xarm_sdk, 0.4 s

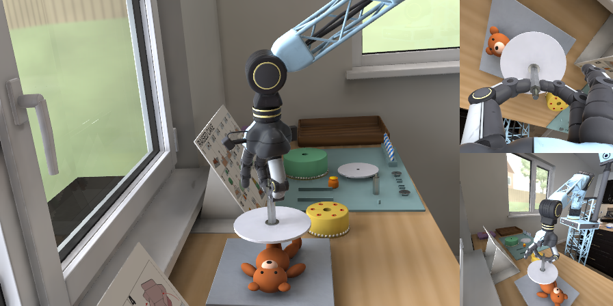R 700 552 964, 4 -3 -100, 71 -70 5, 10, tips 0 -21 157, 30 94 176, 0 13 160, -30 96 176. Camera 235 1447 1398, 51 -81 -31, -86 -51 -9
arm.set_servo_cartesian([700.4, 552.3, 964.2, 177.2, -0.5, 45.3])
arm.set_gripper_position(58)
arm.move_thumb(0.0, -20.6, 157.4)
arm.move_index(30.3, 94.1, 175.9)
arm.move_middle(0.0, 13.2, 160.1)
arm.move_ring(-30.3, 96.1, 176.0)

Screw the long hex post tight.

arm.set_servo_cartesian([698.2, 552.9, 964.7, 177.3, 0.0, 1.7])
arm.set_gripper_position(0)
arm.move_thumb(0.0, -6.6, 149.9)
arm.move_index(30.3, 94.2, 175.8)
arm.move_middle(0.0, -10.0, 145.1)
arm.move_ring(-30.3, 95.8, 176.2)
